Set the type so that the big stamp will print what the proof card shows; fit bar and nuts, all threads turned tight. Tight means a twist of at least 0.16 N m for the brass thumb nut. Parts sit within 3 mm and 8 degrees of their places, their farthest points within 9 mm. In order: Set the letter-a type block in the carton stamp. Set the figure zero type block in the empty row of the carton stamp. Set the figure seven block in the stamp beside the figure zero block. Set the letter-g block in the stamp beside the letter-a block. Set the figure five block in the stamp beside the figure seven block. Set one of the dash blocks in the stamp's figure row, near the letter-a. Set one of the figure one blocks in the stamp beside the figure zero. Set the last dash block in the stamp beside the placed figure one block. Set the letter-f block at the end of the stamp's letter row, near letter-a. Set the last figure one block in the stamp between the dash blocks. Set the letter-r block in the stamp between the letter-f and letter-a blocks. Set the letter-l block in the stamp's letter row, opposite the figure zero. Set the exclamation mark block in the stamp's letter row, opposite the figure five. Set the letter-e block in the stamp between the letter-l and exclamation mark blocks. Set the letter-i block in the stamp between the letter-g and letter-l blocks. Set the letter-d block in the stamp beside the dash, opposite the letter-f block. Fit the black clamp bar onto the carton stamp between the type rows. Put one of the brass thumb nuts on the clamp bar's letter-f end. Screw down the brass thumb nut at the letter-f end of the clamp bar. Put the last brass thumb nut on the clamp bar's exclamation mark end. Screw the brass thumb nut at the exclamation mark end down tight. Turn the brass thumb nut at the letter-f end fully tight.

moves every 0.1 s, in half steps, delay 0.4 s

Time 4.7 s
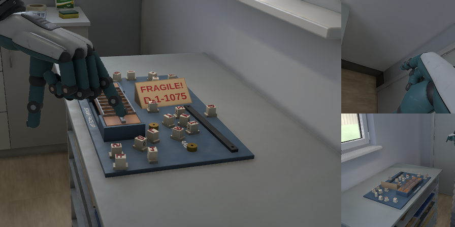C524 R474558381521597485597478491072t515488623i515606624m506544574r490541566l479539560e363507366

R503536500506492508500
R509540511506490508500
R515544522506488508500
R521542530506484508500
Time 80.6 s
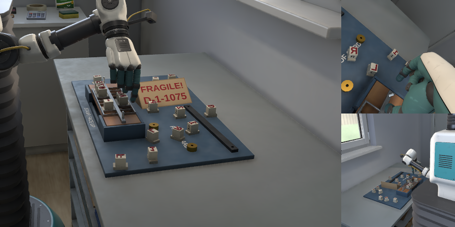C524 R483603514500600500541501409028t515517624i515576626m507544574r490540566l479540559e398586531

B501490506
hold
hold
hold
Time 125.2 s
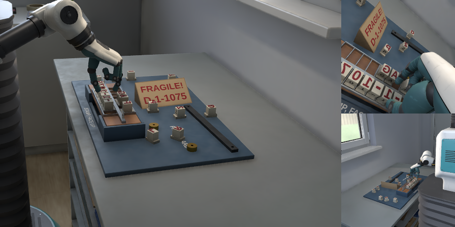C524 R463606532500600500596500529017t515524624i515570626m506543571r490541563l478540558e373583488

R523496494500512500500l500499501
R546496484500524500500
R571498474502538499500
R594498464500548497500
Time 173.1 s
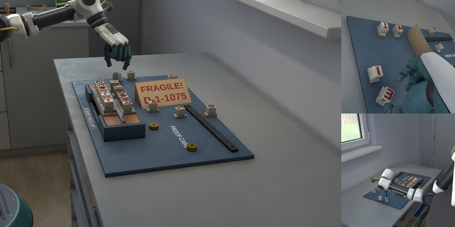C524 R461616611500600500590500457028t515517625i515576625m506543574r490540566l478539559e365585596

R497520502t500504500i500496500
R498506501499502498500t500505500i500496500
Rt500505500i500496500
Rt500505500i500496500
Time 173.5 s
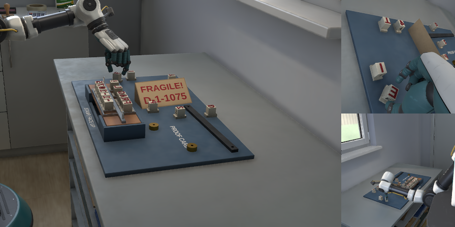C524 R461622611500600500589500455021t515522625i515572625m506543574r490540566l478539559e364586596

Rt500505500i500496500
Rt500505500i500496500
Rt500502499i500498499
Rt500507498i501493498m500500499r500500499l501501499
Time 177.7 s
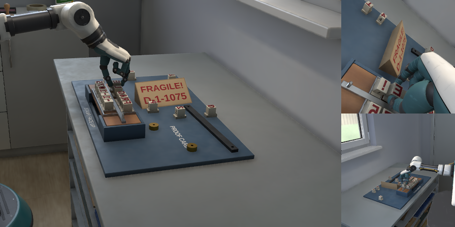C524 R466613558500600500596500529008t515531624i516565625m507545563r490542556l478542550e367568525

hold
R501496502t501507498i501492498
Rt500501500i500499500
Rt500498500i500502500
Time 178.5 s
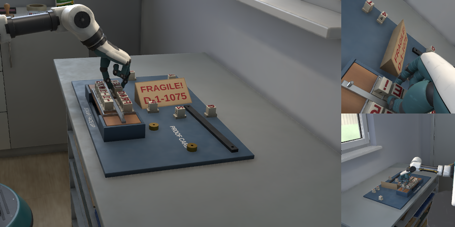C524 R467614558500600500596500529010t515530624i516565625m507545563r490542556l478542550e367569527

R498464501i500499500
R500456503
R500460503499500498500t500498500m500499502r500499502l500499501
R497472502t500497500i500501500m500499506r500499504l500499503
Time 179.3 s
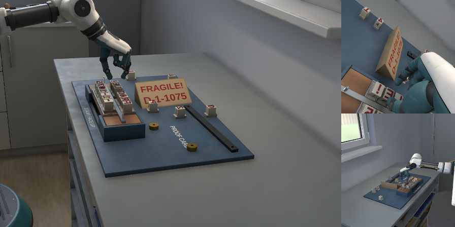C524 R467606558501600500596500529013t515527624i516567625m507543565r490541558l478541552e368564523

Rm500500502r500500502
R498496504t500492500i500507500m500500502r500500502
R499496518l500500502
R501496537i500506500
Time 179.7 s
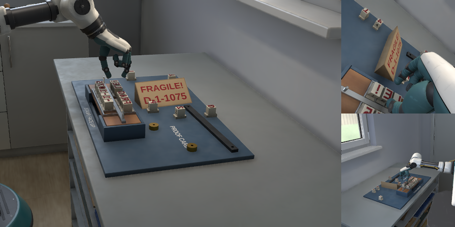C524 R467606558500600500596500529016t515525624i515569625m506543572r490540564l478540556e368564523

R504496563
R506496585
R508498603l501499501
R508498611
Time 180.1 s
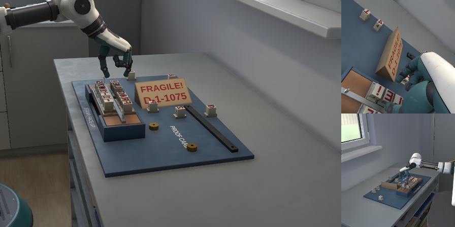C524 R467606560501600500596500529025t515519624i515575625m506543574r490540566l478540558e368565524

R508498613500500500500
R507496612
R505496610
R507498609500498500500
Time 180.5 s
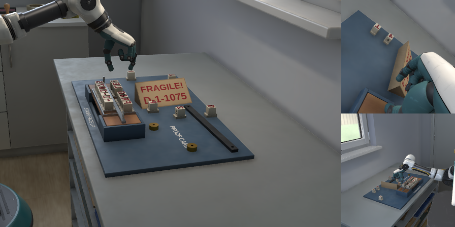C524 R469606577500600500596500529027t515517624i515576625m506543574r490540566l479539560e371576541

R506506605
R506514597
R501526573
R502536547
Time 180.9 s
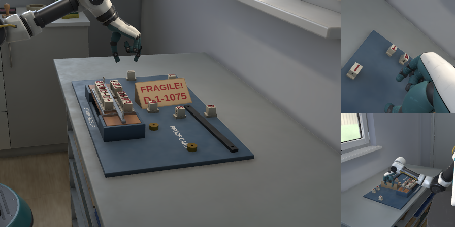C524 R471606599500600500596500529027t515517624i515576625m506543574r490540566l479539560e375582567

R499540518
R498534507
R497520500
hold
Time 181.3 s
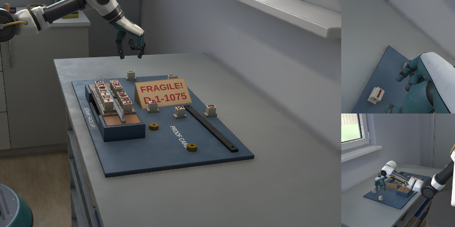C524 R472610616500600500595500530027t515517624i515576625m506543574r490540566l479539560e376581586

hold
hold
R497512500t500505500i500496500
R497528500
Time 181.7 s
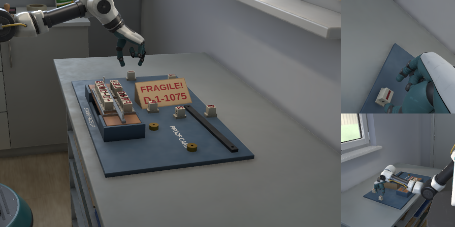C524 R473616617500600500595500530027t515517624i515576625m506543574r490540566l479539560e374581588

R496538498i500496500
R497534500t500503500i500496500
R496520501t500503500i500496500
Ri500496500
Rt500503500i500496500
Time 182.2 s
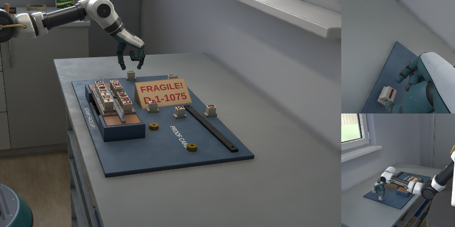C524 R473621617500600500595500530021t515522624i515573625m506543574r490540566l479539560e374582587

Rt500503500i500496500
Rt500503500i500496500
Rt500503500i500496500
Rt500503500i500496500
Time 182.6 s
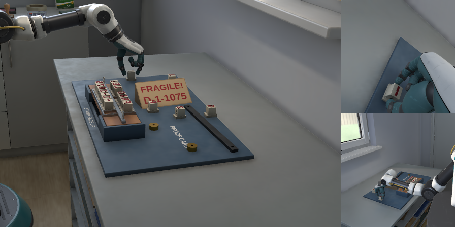C524 R473624617500600500595500530016t515525624i515568625m506543574r490540566l479539560e373582587

Rt500503500i500495500
Rt500502499i500497499
Rt500507498i501493497m500500498r500500498l500501498
Rt501513497i502488496m500500497r500500497l501500497
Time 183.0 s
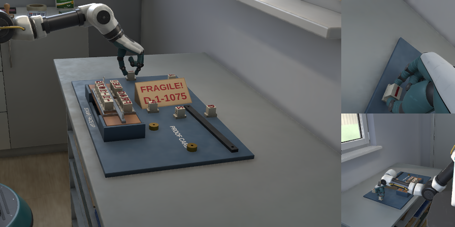C524 R473624617500600500595500530011t515528624i515564626m506543574r490540566l479539560e373582587

Rt501514496i502488496m500500497l501500497
Rm500500497r500500497l501500497
R497488500i502487496m500500497r500500497
R497472500m500500497r500500497l500500498
R497446500t501513497m500500497r500500497l500500498
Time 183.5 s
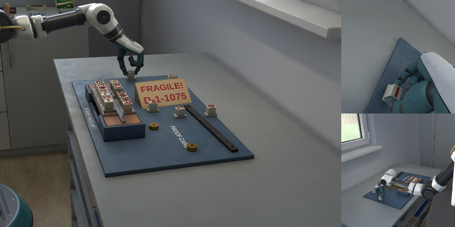C524 R473624617500600500595500530010t515528624i516562625m506543573r490540565l479539558e373582587

R498422501
R499412488m500500497r500501497l500501498
R498416468
R497434441m500500497l500501498
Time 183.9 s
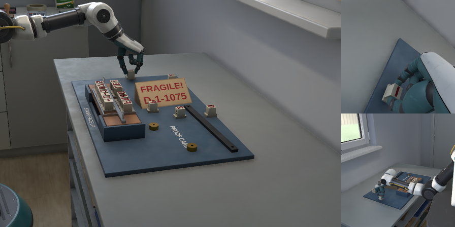C524 R472622617500600500595500530009t515529624i516562625m506543569r491540561l479539555e373582587

R497452416m500501498r499501499
R495472394
R495486387
R495494387m500501499r500501499l500501499
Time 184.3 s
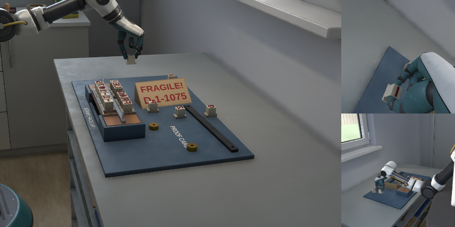C524 R473606613500600500595500530009t515529624i516562625m507544565r491541558l479540552e377581582

R496494388
R495494387
R495496387
R495498387
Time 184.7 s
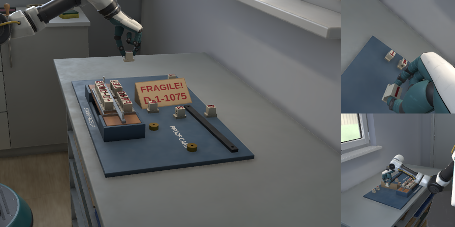C524 R472601595500600500595500530009t515529624i516562625m507544564r490541557l479541551e377580566

R496498386
R497502393
R497508408
R498520436
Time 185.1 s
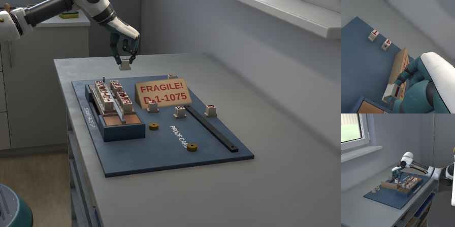C524 R471601573500600500595500530010t515529624i516562625m507545563r490542556l478542551e374573541

R498530466
R499538488
R497534500
R497524502
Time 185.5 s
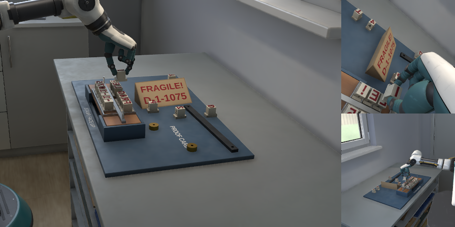C524 R470603550500600500595500530010t515529624i516562625m507545563r490542556l478542551e370557518

R498510501497498500500
hold
R498496501
hold
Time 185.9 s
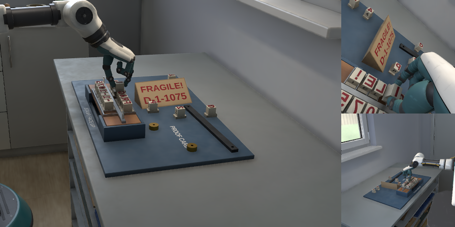C524 R470609547500600500595500530010t515529624i516562625m507545563r490542556l478542551e369560520

hold
R500498503
R500500503
R500504503
R498506501
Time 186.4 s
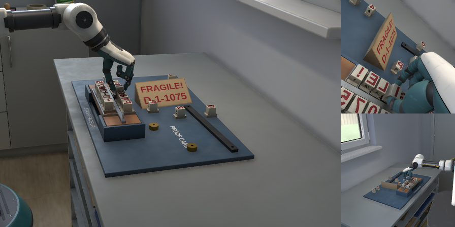C524 R470611547500600499595500531010t515529624i516562625m507545563r490542556l478542551e369561521

R498508501
R498508501
R498506501502502499500
R498502501
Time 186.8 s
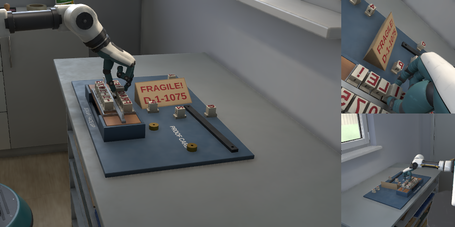C524 R470612547500600499595500531010t515529624i516562625m507545563r490542556l478542551e369562521

R498498501500500500500
hold
hold
hold
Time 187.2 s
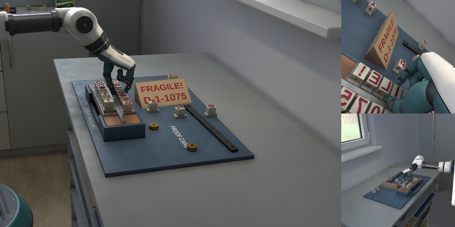C524 R471614547500600500595500530010t515529624i516562625m507545563r490542556l478542551e369563522

R497500502
hold
hold
R498496501
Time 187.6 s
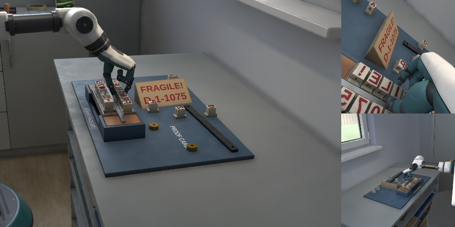C524 R471614547500600500595500531010t515529624i516562625m507545563r490542556l478542551e369563523

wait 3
Rt502513496i501488496r500501499
hold
Rt501509498i501492498r500501500
R496498501t500502500i501498500r500499500
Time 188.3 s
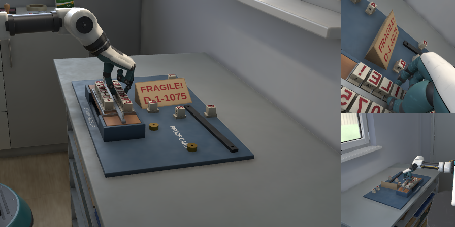C524 R471614547500600500595500530010t515529624i516562625m507545563r490542556l478542551e369563523

Rt500498500i501501500
Rt500496500i501503500
Ri500503500
R498496501t500498500
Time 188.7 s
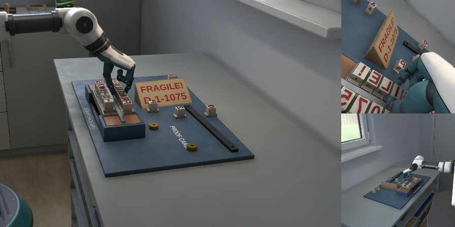C524 R470614547500600500595500531011t515529624i515563625m507545563r490543556l478542550e369563522

R498490501
R498480501
R498468501m500499502r500500502l500499501
R498456501i500501500m500499505r500501504l500499503
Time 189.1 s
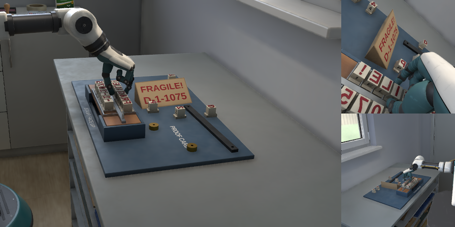C524 R470614547500600500595500531015t515526624i516566625m507545563r490542556l478542550e368563522

R497450502i499502500m500500506r500499505l500498506
R498456501m500500506r500499503l501499505
R497468502m500500503r500498504l500500502
R498482501m500500502r500498503l500500502
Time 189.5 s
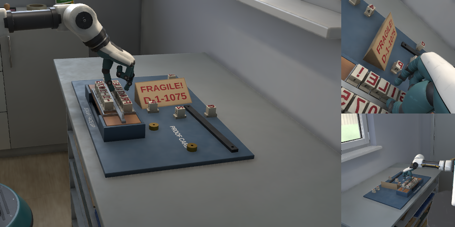C524 R470610547500600500595500530016t515525624i516567625m507545564r490542557l478541551e369561521

Rm500500502r500499503
R500496503r500500502
Rm499500502l501500502
Rm499500502r500500502
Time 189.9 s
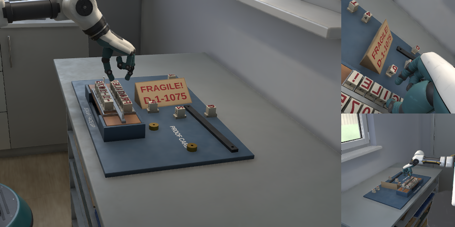C524 R470603547500600500595500531016t515525624i515569625m507544570r491540562l478540556e370556517

Rr500501501 B500499501
Rm500500502 B499498502
B497495504
Rm500500501 B495493506
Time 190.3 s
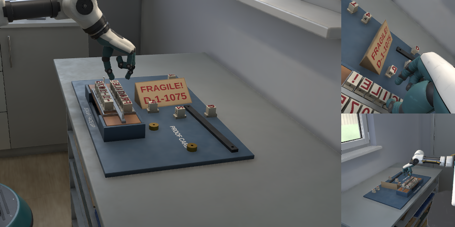C524 R470603547500600500595500530016t515525624i515569625m506544573r491540565l479539559e370555517

B494490508
B493488510
B492486512
B491484514
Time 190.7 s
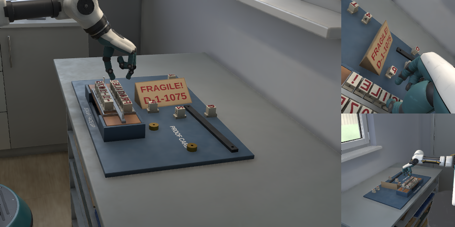C524 R471603547500600500595500531016t515525624i515569625m506544574r491540566l479540559e370555516

B490481516
B489479518
B488477519
B486475520
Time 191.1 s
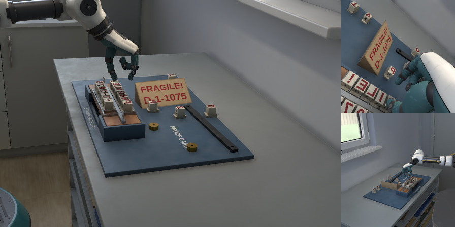C524 R473603546500600500594500534016t515525624i515569625m506544574r491541566l479540559e373555512

B485474522
B485472524
B484470526
B483469526
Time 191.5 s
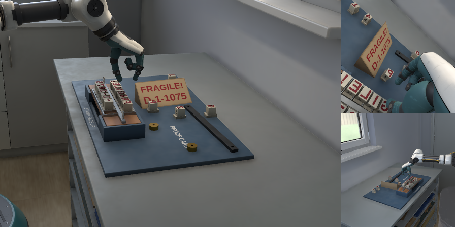C524 R476603545500600500592500539016t515525624i515569625m506544574r491541566l479540559e378555506

B482467528
B482466529
B481464530
B480463531
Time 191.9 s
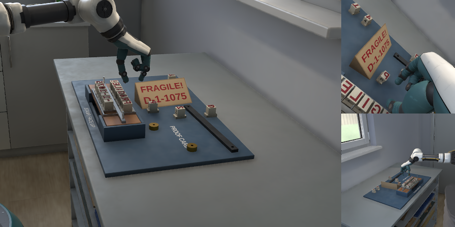C524 R481603544500600500589500546016t515525624i515569625m506544574r491541566l479540559e386555498

B479462532
B479461533
B479461533
B479460533
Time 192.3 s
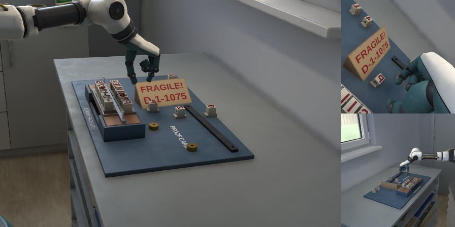C524 R488603542500600500584500554016t515525624i515569625m506544574r491541566l479540559e398555487

B479460533
B478459535
B478459535
B478459534
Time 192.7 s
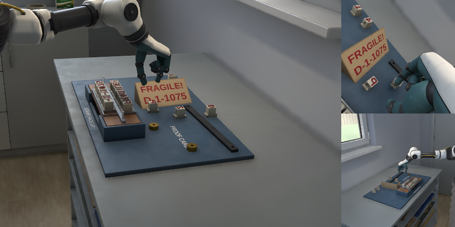C524 R493603541500600500579500561016t515525624i515569625m506544574r491541566l479540559e408555480

B478459534
B478460534
B479460534
B479460533
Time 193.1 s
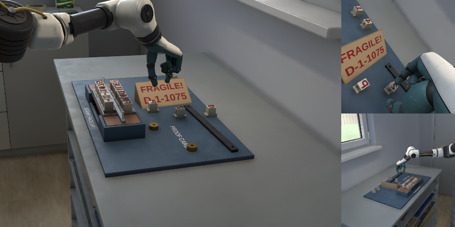C524 R500603541500600500572500569016t515525624i515569625m506544574r491541566l479540559e421555471

B480461532
B480462532
B480464531
B480464530
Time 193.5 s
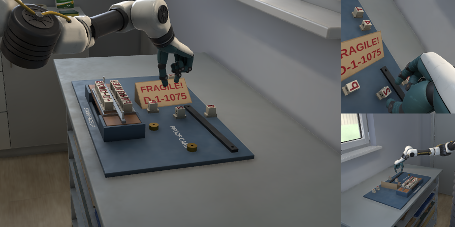C524 R508603542500600500564500577016t515525624i515569625m506544574r491541566l479540559e439555463

B481465529
B482466528
B483468527
B484470526
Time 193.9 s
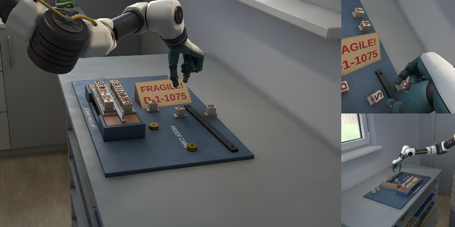C524 R513603543500600500558500582016t515525624i515569625m506544574r491541566l479540559e450555459

B484471525
B485473523
B486475522
B487477519
